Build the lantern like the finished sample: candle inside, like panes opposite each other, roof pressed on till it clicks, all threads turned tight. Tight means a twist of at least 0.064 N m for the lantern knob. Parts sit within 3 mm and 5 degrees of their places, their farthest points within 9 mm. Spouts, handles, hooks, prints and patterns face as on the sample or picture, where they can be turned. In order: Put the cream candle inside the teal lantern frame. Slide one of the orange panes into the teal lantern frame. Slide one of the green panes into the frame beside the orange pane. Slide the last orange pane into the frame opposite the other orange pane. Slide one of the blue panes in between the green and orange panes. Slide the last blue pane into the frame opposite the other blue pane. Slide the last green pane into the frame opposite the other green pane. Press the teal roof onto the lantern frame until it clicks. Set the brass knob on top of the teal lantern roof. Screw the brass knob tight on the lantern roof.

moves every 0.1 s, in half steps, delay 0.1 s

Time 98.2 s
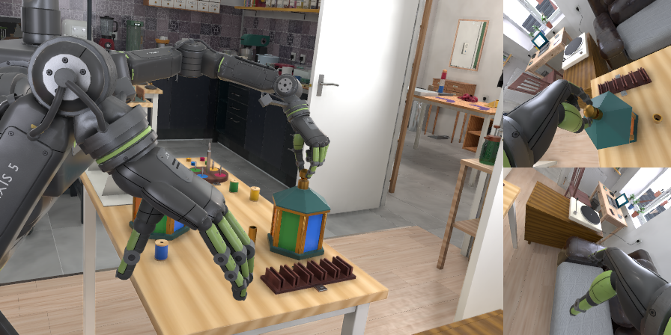C517 R485564359500600500600500504096t515488623i521606624m504606625r487607622l472604602e422578347 L539586538500600499430500572008t506469624i523435625m507455570r490458562l478459556e454527585

Li498516496
Lt497500500i503501500
Lt496503500i504498500
Lt497504500i502497500
Lt502507500i497494500
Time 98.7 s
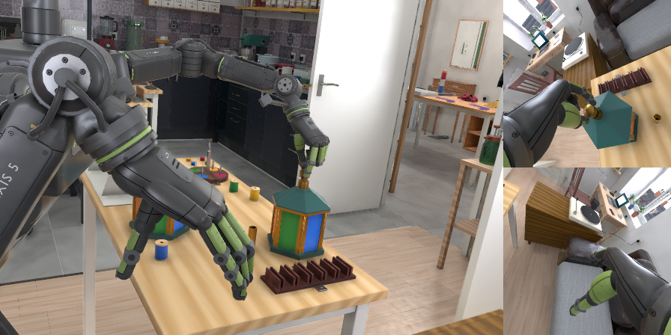C517 R485564359500600500600500504096t515488623i521606624m504606625r487607622l472604602e422578347 L539586538500600500430500572003t499465624i531439625m507455570r490458562l478459556e454527585

Lt510508500i490492500
Lt515508500i485493500
Lt514504500i487497500
Lt509498499i493504499
Lt504489498i498511498
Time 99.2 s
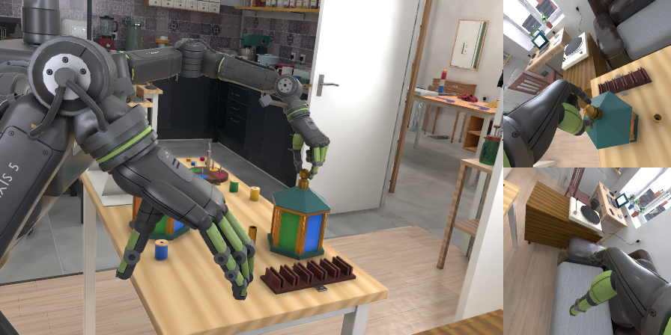C517 R485564359500600500600500504096t515488623i521606624m504606625r487607622l472604602e422578347 L539586538500600499430500572017t512475624i518430626m507455570r490458562l478459556e454527585

Lt502485497i501515497
Lt498486497i502515496
hold
Lt497486497i504514496
Lt497486497i504515496
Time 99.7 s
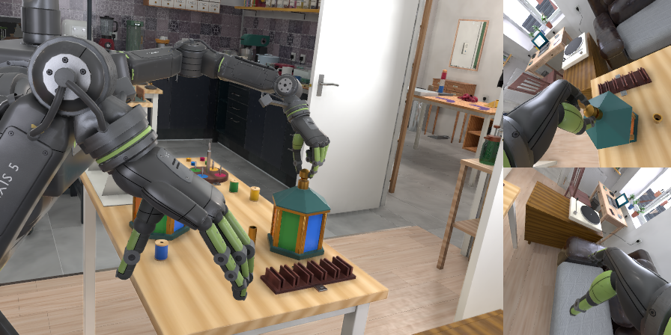C517 R485564359500600500600500504096t515488623i521606624m504606625r487607622l472604602e422578347 L539586538500600499430500572012t514471624i516434625m507455570r490458562l478459556e454527585

Lt497484497i505515496
Lt498484497i504516496
Lt499483497
Lt501483497i501516495
Li499516496
